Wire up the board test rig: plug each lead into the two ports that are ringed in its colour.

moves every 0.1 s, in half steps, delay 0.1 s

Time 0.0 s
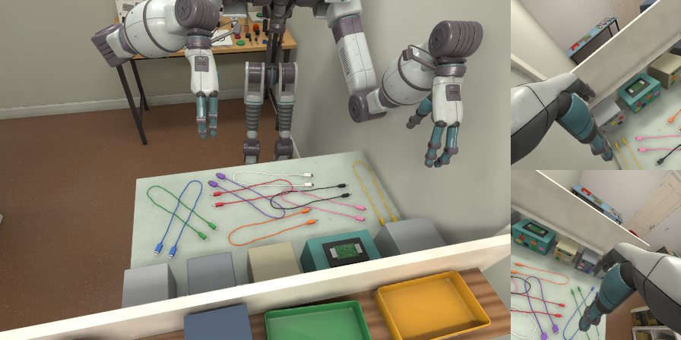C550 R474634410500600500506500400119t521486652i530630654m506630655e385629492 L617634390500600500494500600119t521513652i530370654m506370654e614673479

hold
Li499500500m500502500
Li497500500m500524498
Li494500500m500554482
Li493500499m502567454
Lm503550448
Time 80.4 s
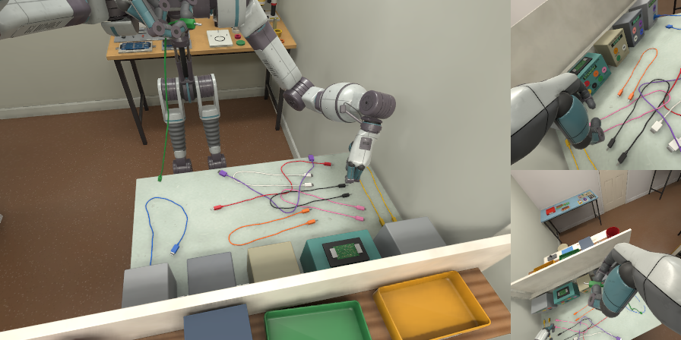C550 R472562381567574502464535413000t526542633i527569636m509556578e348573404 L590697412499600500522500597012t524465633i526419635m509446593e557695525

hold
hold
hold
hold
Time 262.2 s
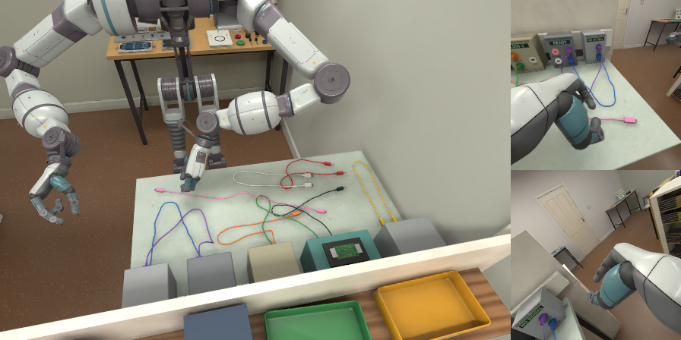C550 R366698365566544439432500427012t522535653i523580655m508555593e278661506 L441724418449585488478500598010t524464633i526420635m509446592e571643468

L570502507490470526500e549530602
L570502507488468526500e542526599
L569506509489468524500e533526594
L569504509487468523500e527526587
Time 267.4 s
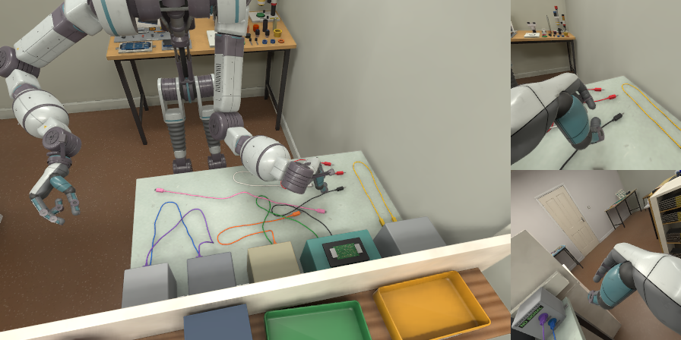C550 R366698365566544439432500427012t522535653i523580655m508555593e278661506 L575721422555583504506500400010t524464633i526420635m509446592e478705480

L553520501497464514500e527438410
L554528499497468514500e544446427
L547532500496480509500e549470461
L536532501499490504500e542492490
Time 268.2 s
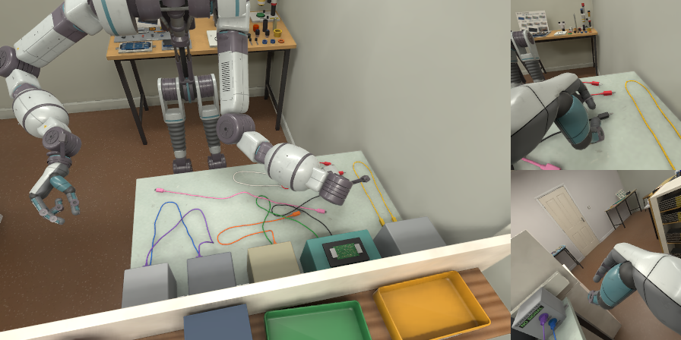C550 R366698365566544439432500427012t522535653i523580655m508555593e278661506 L588730422543589515532500405010t524464633i526420635m509446592e488691461

hold
hold
hold
L511508506
L519516511500498500500e522508510
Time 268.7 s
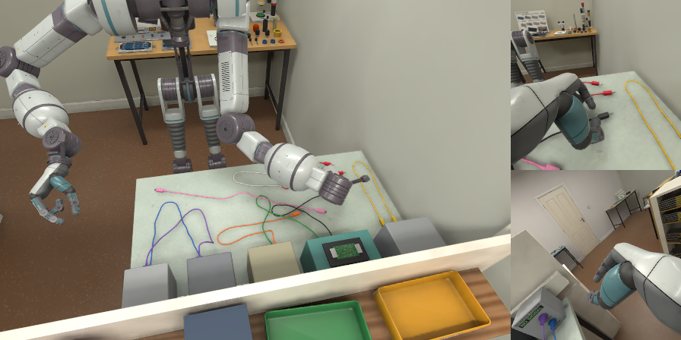C550 R366698365566544439432500427012t522535653i523580655m508555593e278661506 L588730422543589514532500405010t524464633i526420635m509446592e488692461

L521526512e529512515
L518528509e526512516
L509526504e519510513
L504522501e513508511
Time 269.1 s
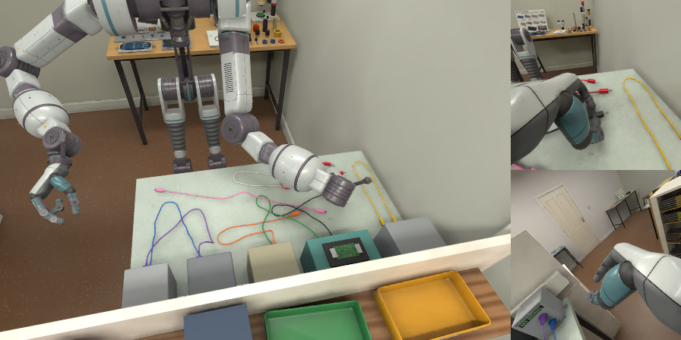C550 R367698365566544439432500427012t522535653i523580655m508555593e278661506 L592735425543589515533500405010t524464633i526420635m509446592e493693463

hold
L500506500
hold
Lt499498500i500501500
Lt500495500i501505500
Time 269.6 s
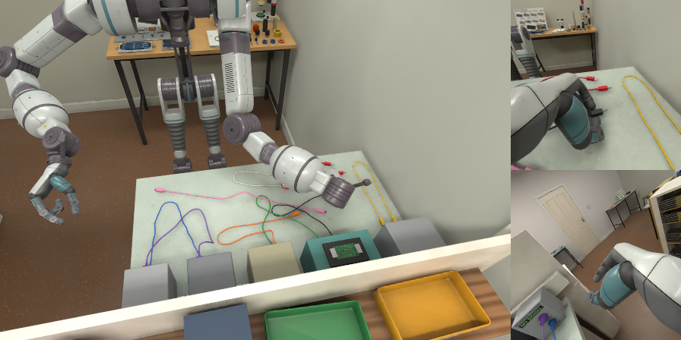C550 R366698365566544439432500427012t522535653i523580655m508555593e278661506 L592737425543589515532500405010t525464633i526420635m509446592e494694465

hold
Li501505500
Li500504500
Lt499499500i500504500
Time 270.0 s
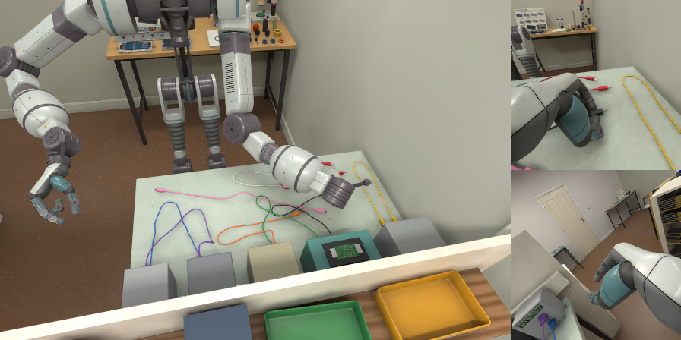C550 R366698365566544439432500427012t522535653i523580655m508555593e278661506 L592737425543589515532500405003t525459633i527425635m509446592e494694465

Lt499498500i500504500
Lt499497500i500505500
Lt499500500i500501500
Lt500498499i500502498m500500499
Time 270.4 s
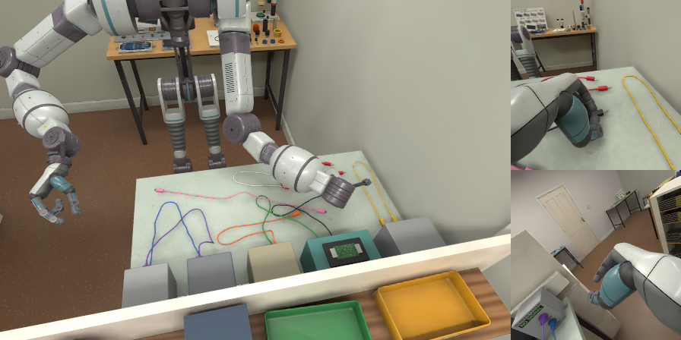C550 R366698365566544439432500427012t522535653i523580655m508555593e278661506 L592737425543589515533500405000t524458633i527429636m509446592e494694465

Lt500495498i501504497m500501496
Lt500494498i501505497
Lt500496499i500504499m500500496
Lt500498500i500502500m500500496
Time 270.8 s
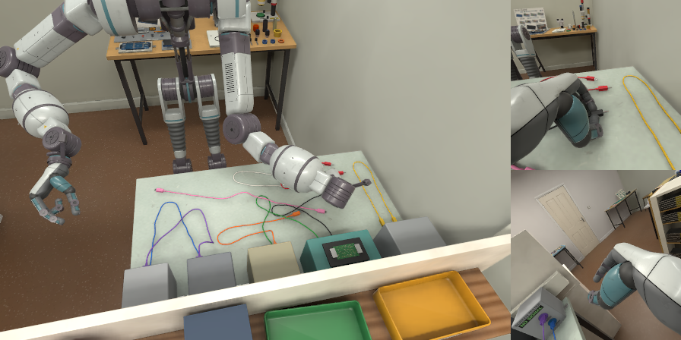C550 R366698365566544439432500427012t522535653i523580655m508555593e278661506 L592737425543589515533500405000t524457632i527429635m509447589e494694465

Lm500500496
Lm500500496
Lm500500497
hold
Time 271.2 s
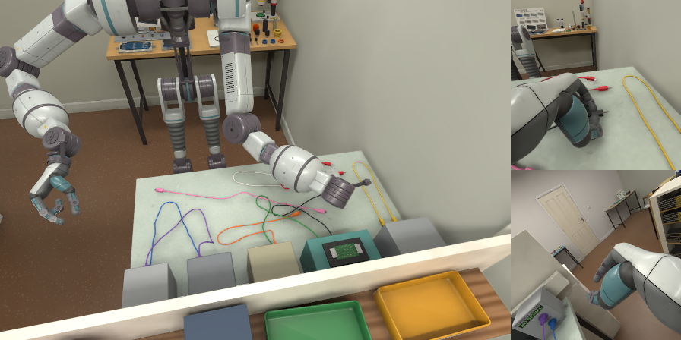C550 R366698365566544439432500427012t522535653i523580655m508555593e278661506 L592737425543589515532500405000t524457633i527429636m509446584e494694465

L500492500t501496498i501505497m500499499
L500474500t501492497i502508496m500499498e490492486
L500452500t501491496i502509495m500499498e482486480
L499434502500504500500i502510495m500499497e477486481
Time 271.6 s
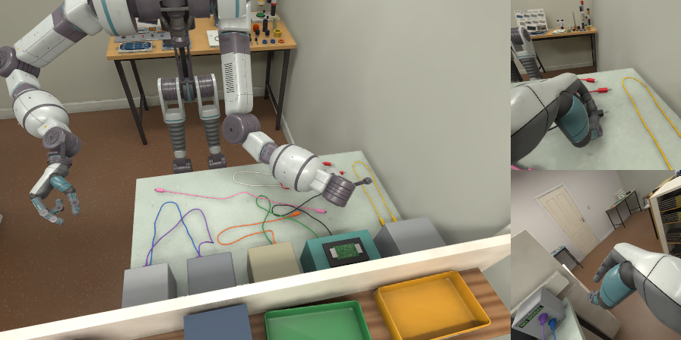C550 R367698365566544439432500427012t522535653i523580655m508555593e278661506 L592734425543589515532500405000t524457632i528429635m509445582e494694464

L502422505500512500500t501491496e478494492
L504410508500522500500t502490496i502511495m500499498
L505402510501530498500t502488495i502513493
L506396513501532498500t502485494i502514492e493518523
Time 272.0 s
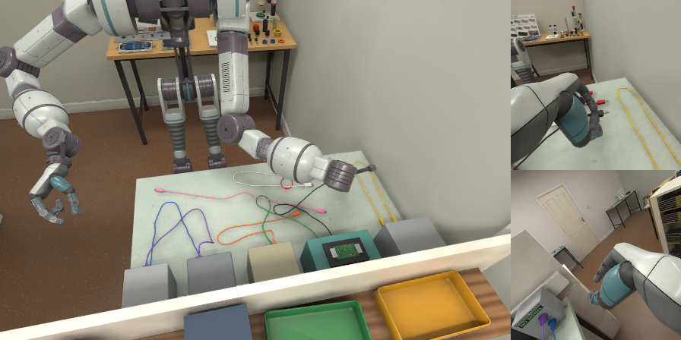C550 R366698365566544439432500427012t522535653i523580655m508555593e278661506 L593718426544589509522499402000t524457633i528430635m509444579e489693462

L506396513501532498500t503483492i503516490e504518525
L508396514499532497500t504481490i504518488e511516521
L508396512499532497500t504479489i504520487e517512517
L508396514501532498500e523510513
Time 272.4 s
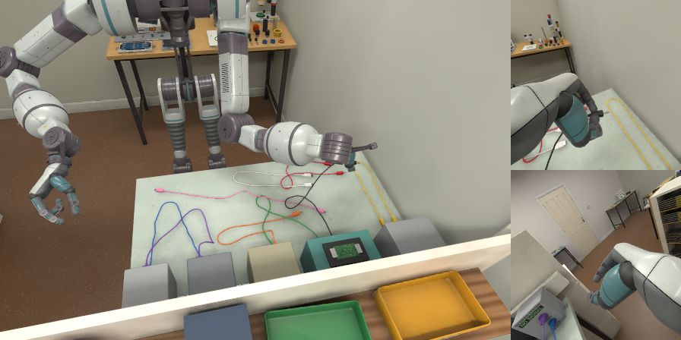C550 R366698365566544439432500427012t522535653i523580655m508555593e278661506 L594697428546589498500498400000t524456633i527430636m509444579e489696466

L508394512501532498500i504520487e527504508
L508396514501532498500e530500505
L508394512498532499500e537494499
L510396512498532499500
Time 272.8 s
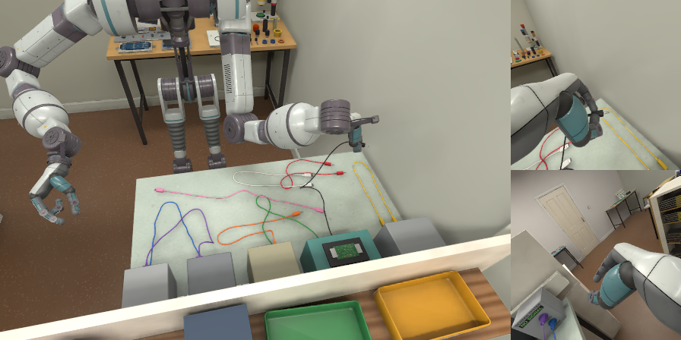C550 R366698365566544439432500427012t522535653i523580655m508555593e278661506 L596676430545589488478498403000t524456633i528429636m509444579e494697468

L518414498498532499500
L528446476501532498500
L536496456501532498500
L535544447498532499500
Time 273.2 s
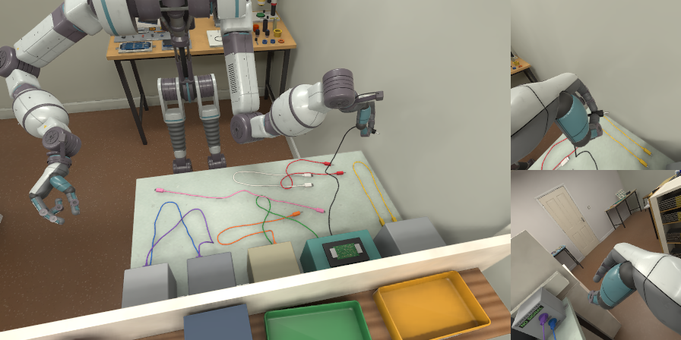C550 R366698366566544439432500427012t522535653i523580655m508555593e278661506 L600661428541588478456498410000t524456633i528429636m509444579e501694466

L531576445498532499500
L529586447498534499500e493530540
L527588446496534499500e497530544
L527590446496532499500e499528542
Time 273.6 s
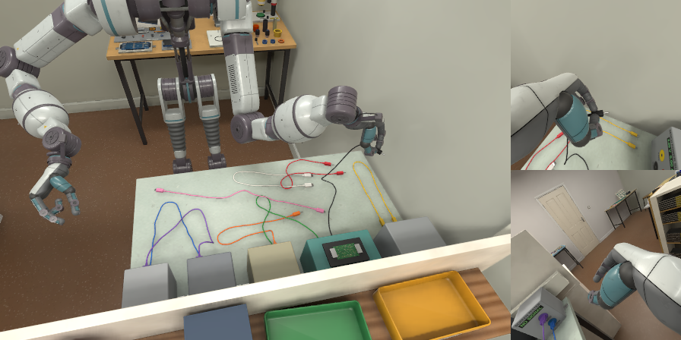C550 R366698365566544439432500427012t522535653i523580655m508555593e278661506 L606675416535588469437497422000t524456633i528429636m509444579e501697470

L524592447496532499500e505526544
L522592446497532501500e538532565
L520594448497534501500e573534591
L521594450497534501500e596530604
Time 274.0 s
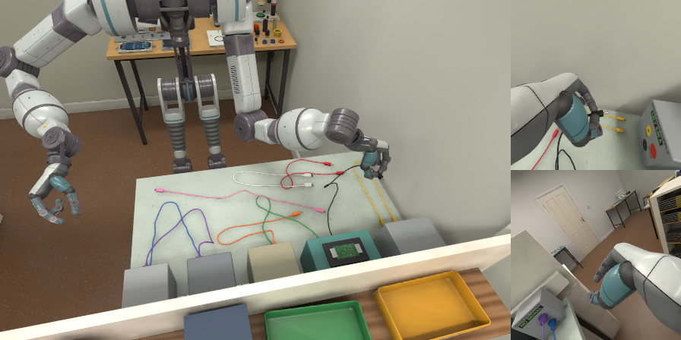C550 R366698365566544439432500427012t522535653i523580655m508555593e278661506 L610692405527588461422497438000t524456633i528429636m509444579e504703479

L519594449496534500500e595518600
L519596449495532502500e571508573
L518594447497532503500e540502543
L517586442497532503500e525498520
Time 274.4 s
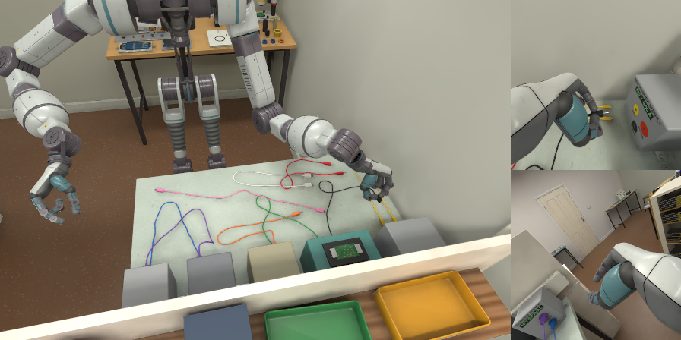C550 R367697366566544439432500427012t522535653i523580655m508555593e278661506 L614710394517588455410496457000t524456633i528429636m509444579e521706497

L515576442497528501500t505480489
L515564444497518501500
L512548451497510501500
L508534460
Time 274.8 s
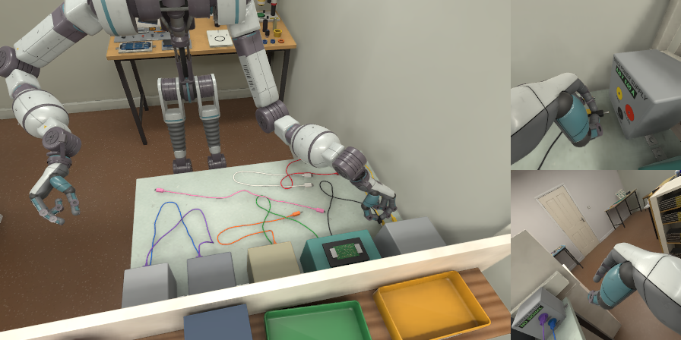C550 R366698365566544439432500427012t522535653i523580655m508555593e278661506 L617724382509588453404495473000t524456633i528429636m509444579e526705497

L506518472
L503510486
L501504496t504483492i503517489m500500499
L500502500t504487494i502514492m500499498
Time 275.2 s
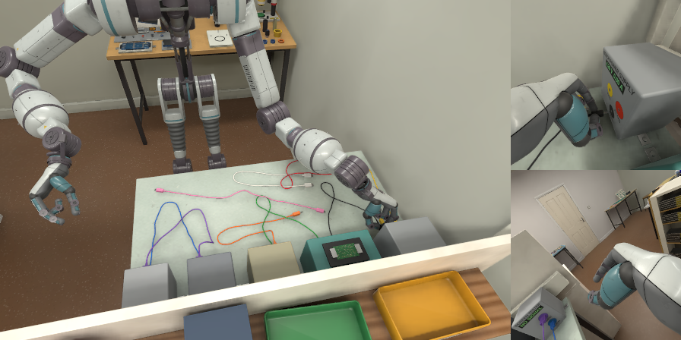C550 R366698365566544439432500427012t522535653i523580655m508555593e278661506 L618727377508588452404495474000t524456633i528429636m509444579e527703493

L500500500498500499500t503491496i501510494
Lt503491496m500500499
Lm500501501
L501500498
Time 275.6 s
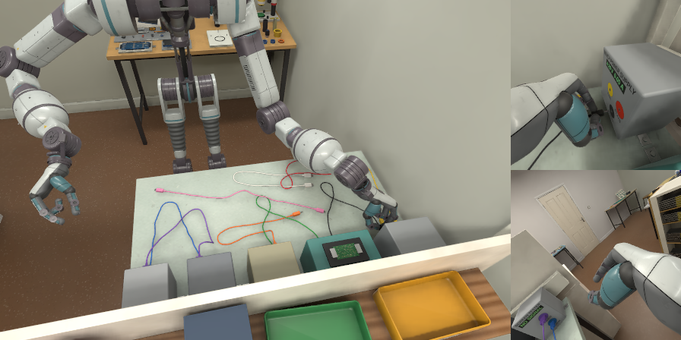C550 R366698365566544439432500427012t522535653i523580655m508555593e278661506 L618728377508587452404495474000t526457633i527430636m509443577e527703493

L502502494504500501500
L505506491508500501500
L506504489508500501500
L504504491
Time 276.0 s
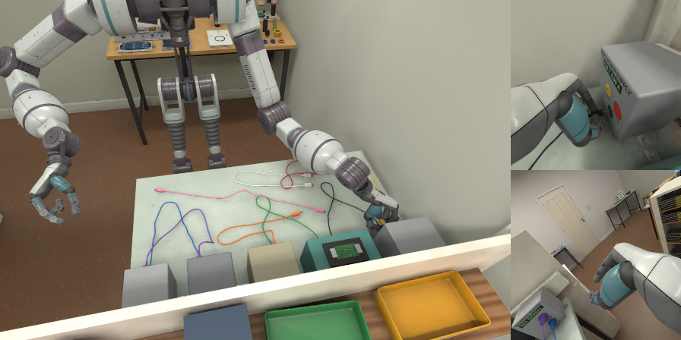C550 R366698365566544439432500427012t522535653i523580655m508555593e278661506 L619728376508589455404495474000t526457633i527430636m509444578e527702492

L501500492
L500500494
L500500494
hold
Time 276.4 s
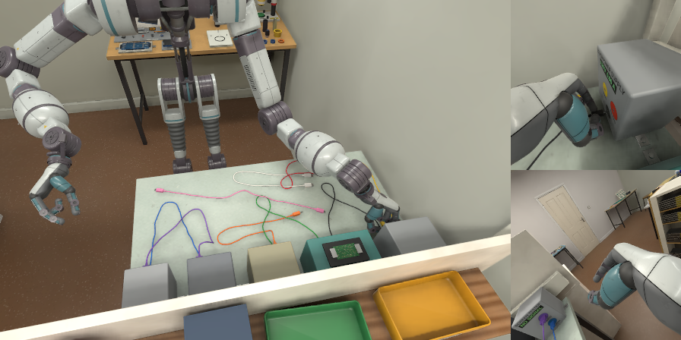C550 R366698366566544439432500427012t522535653i523580655m508555593e278661506 L619729375508589456404495474000t526457633i527430636m509444578e528700489

L500500496t502490495i502510494
Lt502488494i502512493
Lt502485493i503514491
Lt503483492i504516490
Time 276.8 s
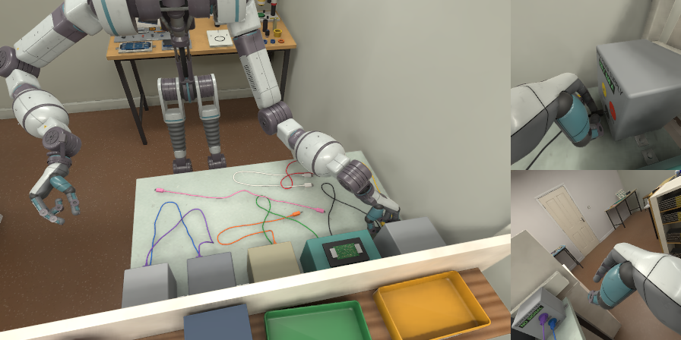C550 R366698365566544439432500427012t522535653i523580655m508555593e278661506 L619728374508589456404495474000t525457633i527430636m509444578e528700489

Lt503481490i504518488
Lt504478488i505521486
L500502494
L502502490t504477487i505522485
L500502487t503480490i504519488
L500502487t503481491
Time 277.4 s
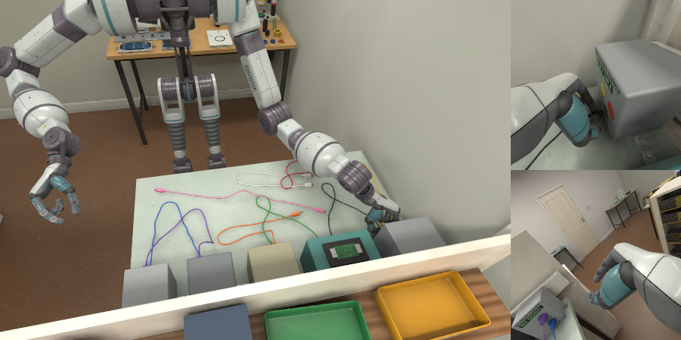C550 R366698366566544439432500427012t522535653i523580655m508555593e278661506 L619729373508589455404495474000t526457633i527430636m509444578e528700488

L500502487t503479489i504520487
L501502485t504477487i505523485
L501502485
L501500485
